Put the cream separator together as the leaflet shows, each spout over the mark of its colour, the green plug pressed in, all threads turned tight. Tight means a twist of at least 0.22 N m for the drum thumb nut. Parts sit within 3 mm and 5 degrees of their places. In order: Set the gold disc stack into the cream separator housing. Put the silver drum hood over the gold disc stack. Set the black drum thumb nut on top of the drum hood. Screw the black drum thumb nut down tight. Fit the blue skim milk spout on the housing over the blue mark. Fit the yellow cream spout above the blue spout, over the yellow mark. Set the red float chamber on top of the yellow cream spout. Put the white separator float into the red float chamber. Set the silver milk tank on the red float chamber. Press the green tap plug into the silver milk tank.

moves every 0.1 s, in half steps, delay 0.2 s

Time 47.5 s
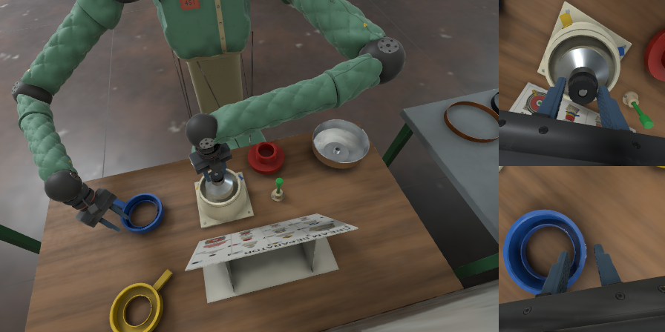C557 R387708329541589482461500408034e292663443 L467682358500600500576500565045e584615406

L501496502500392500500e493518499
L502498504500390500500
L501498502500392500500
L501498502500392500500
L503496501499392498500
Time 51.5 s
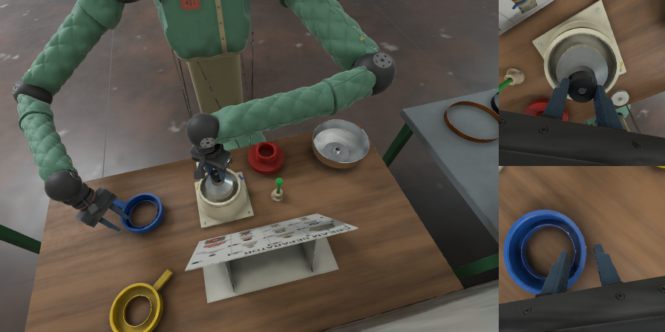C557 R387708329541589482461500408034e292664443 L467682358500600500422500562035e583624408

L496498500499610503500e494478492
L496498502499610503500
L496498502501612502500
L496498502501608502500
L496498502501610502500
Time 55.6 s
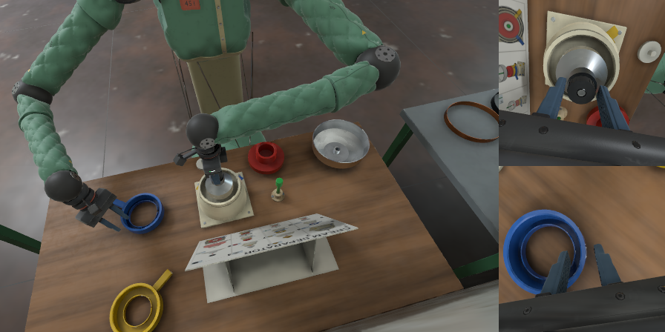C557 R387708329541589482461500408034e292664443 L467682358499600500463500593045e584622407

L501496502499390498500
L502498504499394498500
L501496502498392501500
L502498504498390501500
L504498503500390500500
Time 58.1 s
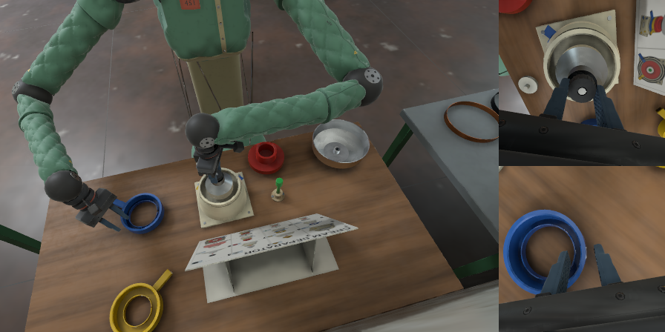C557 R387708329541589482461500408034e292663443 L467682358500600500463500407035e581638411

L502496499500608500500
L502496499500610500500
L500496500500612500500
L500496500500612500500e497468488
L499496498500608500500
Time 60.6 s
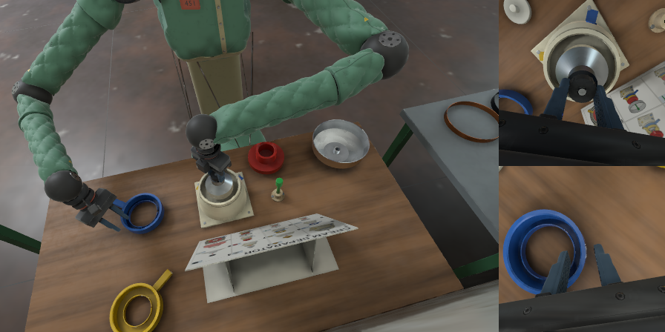C557 R387708329541589482461500408034e292663443 L467683358500600500570500429035e583608404

L502496504500516500500
hold
hold
L502496504500500500510
hold
hold
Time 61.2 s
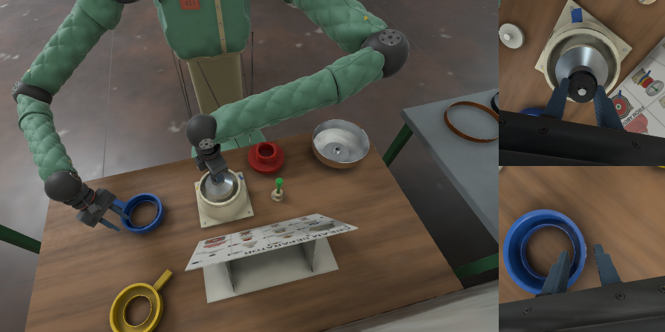C557 R387708329541589482461500408034e292663443 L467683358500600500556500417035e583607404

hold
L501498502500476500500e491504495
L501498502500432500500
L501496502500402500500
L502498504500392500500
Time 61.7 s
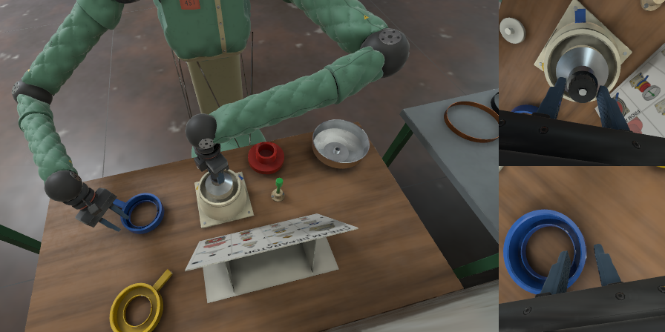C557 R387708329541589482461500408034e292663443 L467682358501600500574500432045e583607404

L504498503500392500500
L501496502498392501500
L501496502498392501500e493518499
L502500504500392500500
L501498502500390500500
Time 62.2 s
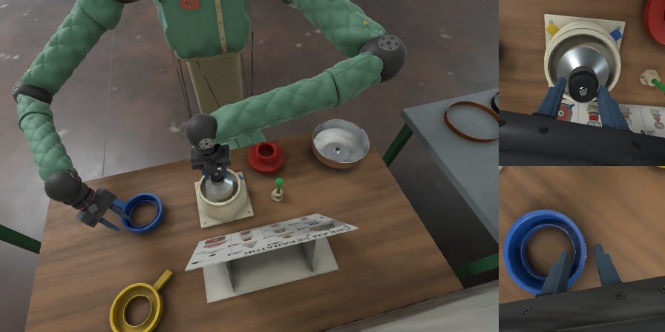C557 R387708329541589482461500408034e292663443 L467682358500600500596500528045e583612405

L501498502500392500500
L501496502500392500500
L502498504498390501500
L502496504498390501500e496516500
L502498504500392500500
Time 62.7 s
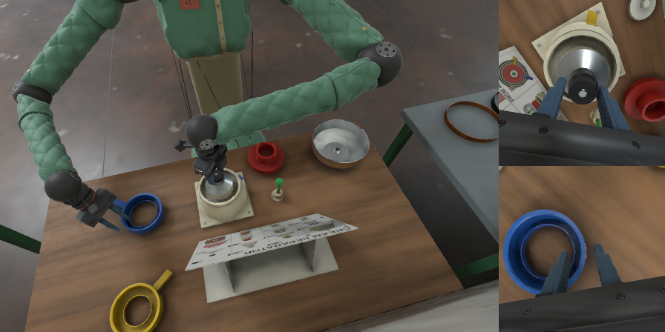C557 R387708329541589482461500408034e292663443 L467682358500600500523500597045e584617406

L501498502500392500500
L501498502500390500500
L503496501500392500500
L501496502500390500500
L501498502500392500500
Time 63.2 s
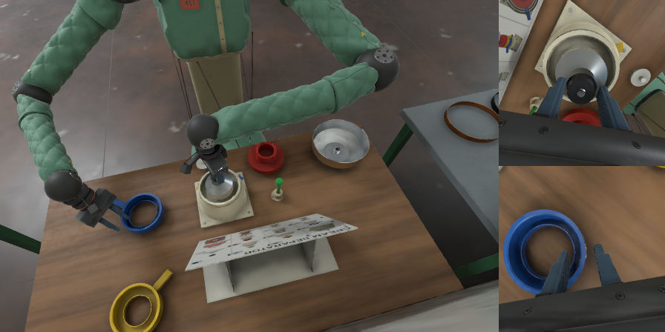C557 R387708329541589482461500408034e292663443 L467682358500600500428499569045e584622407

L502498504499390498500
L502498504499390498500
L501498502498390501500
L501496502498392501500
L502498504500392500500
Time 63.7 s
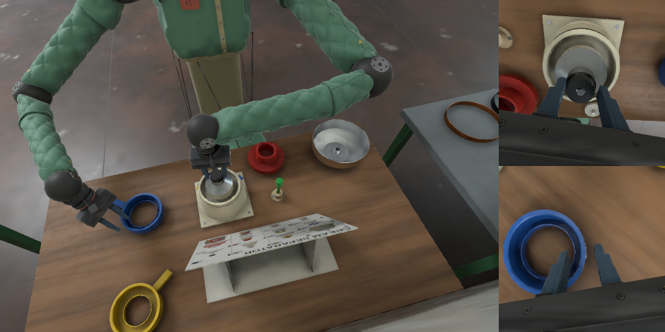C557 R387708329541589482461500408034e292663443 L467682358500600500404500473045e583630409

L501498502500390500500e485528501
L501498502500392500500
L503496501500400500500
L502498504500418500500
L502498504500442500500
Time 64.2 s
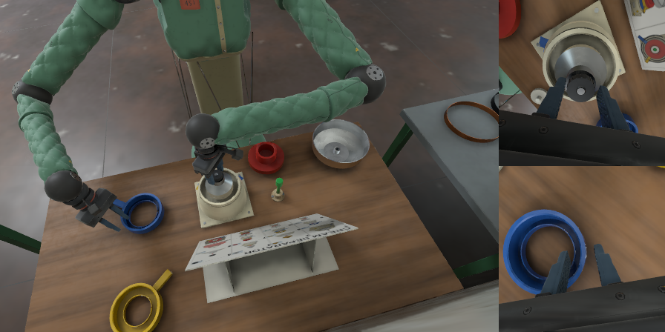C557 R387708329541589482461500408034e292664443 L467682358500600500470500404045e581638411

L502498504500474500500
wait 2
L501496502500502500460
L501496502500500500460
L501498502500500500460
L501498502500500500460
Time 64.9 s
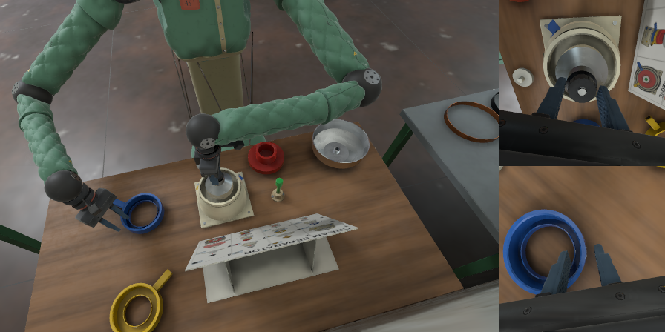C557 R387708329541589482461500408034e292664443 L467682358500600500496500400045e581640411

L501498502500500500490
L501498502500500500490
L501498502500526500490
L501498502500570500500
L501498502500598500500
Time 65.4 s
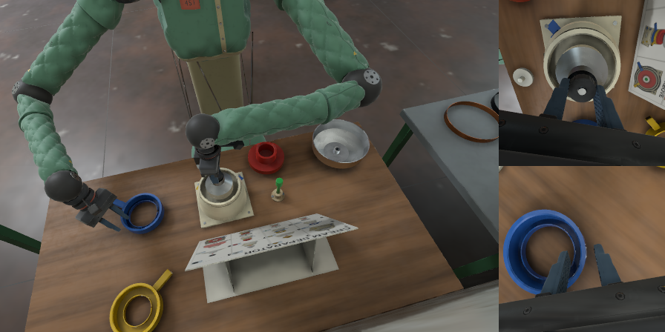C557 R387708329541589482461500408034e292664443 L467682358500600500489500401035e581640411

L503498501500608500500
L502498499500610500500e501466488
L502498499500612500500
L500498500500612500500
L500498500500610500500
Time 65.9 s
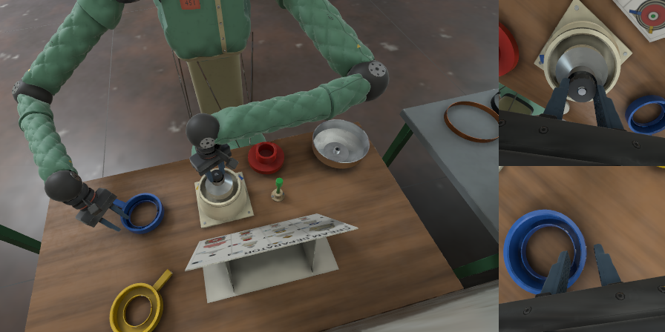C557 R387708329541589482461500408034e292664443 L467682358500600500411500455035e583631409

L499498498500612500500
L499498498500610500500
L499498498498610501500
L497498499499610503500
L497498499499608503500
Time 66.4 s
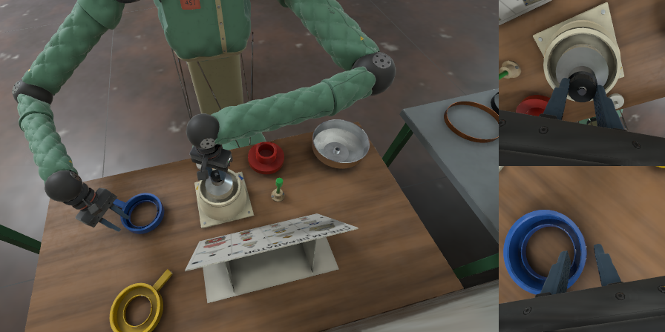C557 R387708329541589482461500408034e292664443 L467683358500600500416500554035e583624407

L497498499499608503500e494478492
L496498500499612503500
L496498502501610502500
L496498502501610502500
L496498502501610502500
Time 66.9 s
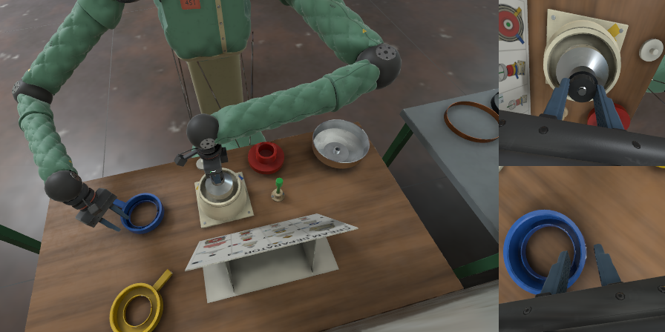C557 R387708329541589482461500408034e292664443 L468683358501600500503500600035e584617406

L496498502501610502500
L497498504501610502500
L497498504503612501500
L497498504503610501500
L497498504503610501500e489486492
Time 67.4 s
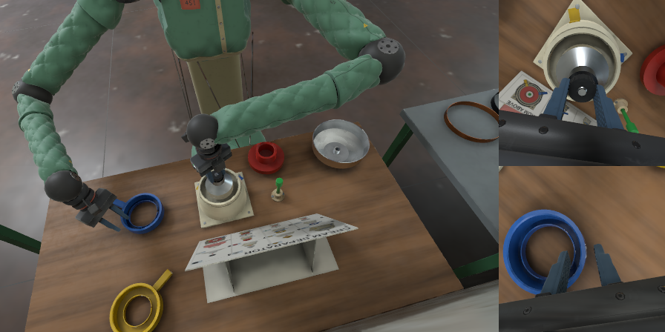C557 R387708329541589482461500408034e292663443 L467683358500600500588500548035e583613405

L497498504500610500500
L498498505500610500500
L500498504500610500500
L500498504502600499500
L500498504502584499500
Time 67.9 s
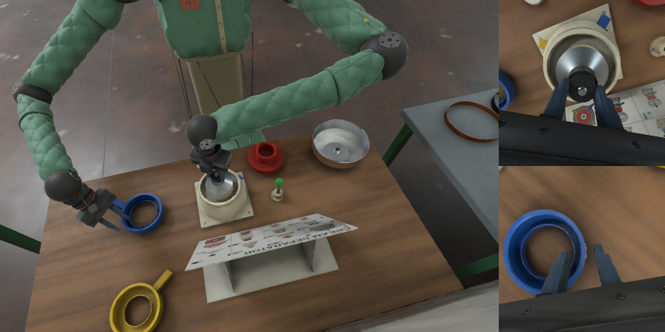C557 R387708329541589482461500408034e292663443 L467683358500600500586500449035e583608404

L500498504500558500500
L500496504500528500500
hold
hold
L502496504500500500510
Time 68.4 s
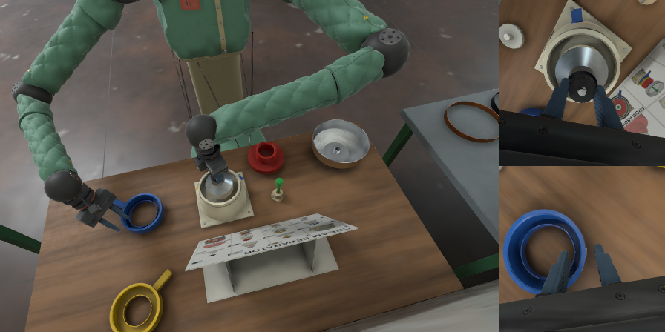C557 R387708329541589482461500408034e292663443 L467683358501600500556500417035e583607404

hold
hold
hold
L501498502500492500500
L501498502500454500500
L501498502500414500500e495514498
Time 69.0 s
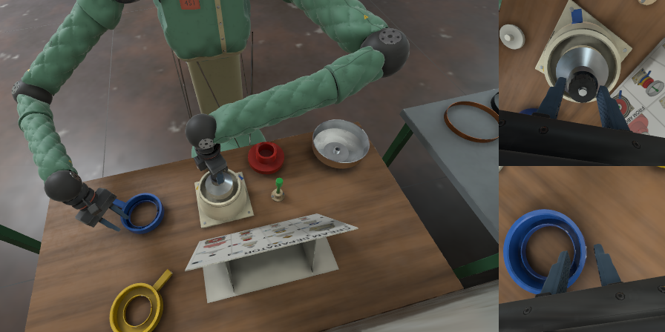C557 R387708329541589482461500408034e292663443 L467683358501600500557500418045e583607404

L501498502498396501500
L502498504498392501500
L504498503500390500500
L503496501500390500500
L501496502500390500500e493520499
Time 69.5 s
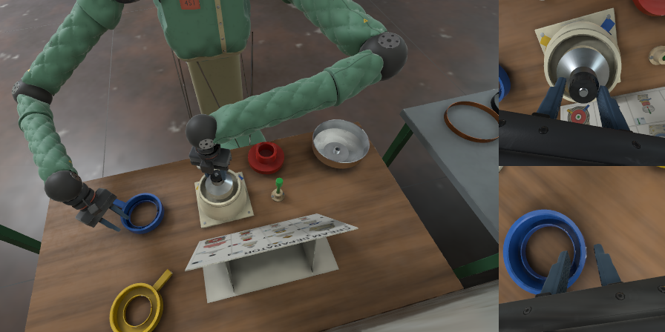C557 R387708329541589482461500408034e292663443 L467683358500600500600500498045e583610405

L500498504500390500500
L502498504498390501500
L501498502498394501500
L501498502500392500500e493520499
L501498502500392500500
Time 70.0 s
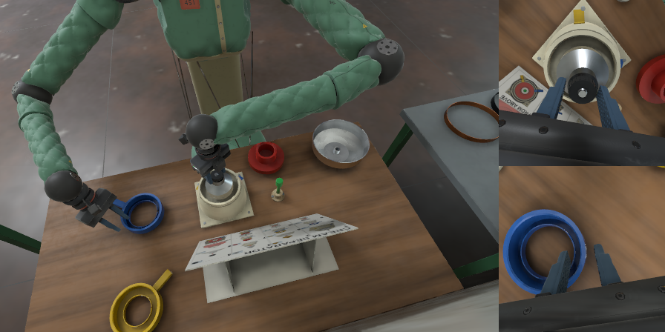C557 R387708329541589482461500408034e292663443 L467683358500600500552500585045e584615406

L501496502500392500500
L502496504500392500500
L502498504498392501500
L501498502498390501500
L501498502500390500500
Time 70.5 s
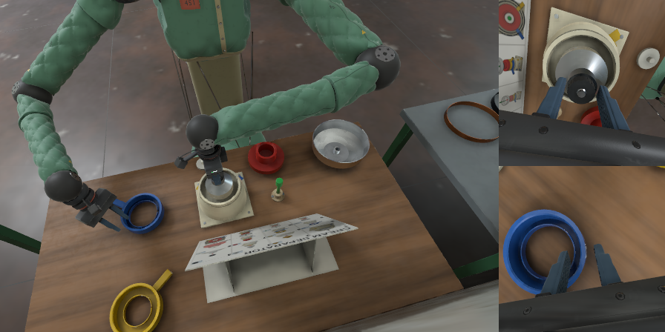C557 R387708329541589482461500408034e292663443 L467683358499600500454500589045e584621407

L501498502500390500500e488522499
L501498502499390498500
L502496504499390498500
L502498504500392500500
L504498503500392500500
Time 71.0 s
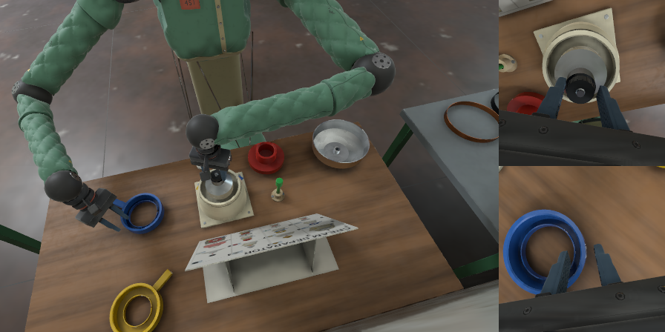C557 R387708329541589482461500408034e292663443 L467683358500600500400500504045e583627408

L503498501500390500500
L501498502498392501500
L501496502500394500500
L502498504500396500500
L502498504499410498500e487522500
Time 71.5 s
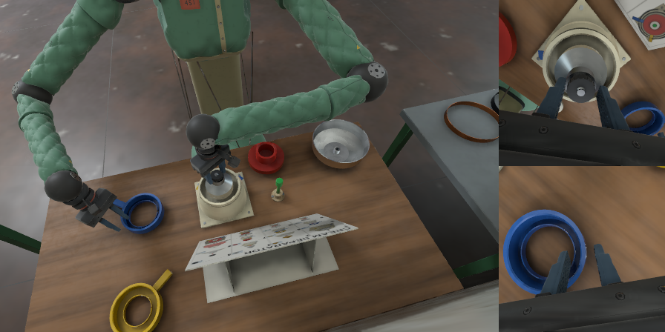C557 R387708329541589482461500408034e292663443 L467683358500600500446500416045e582636410

L501498502500430500500
L501496502500458500500
hold
hold
L501498502500500500460
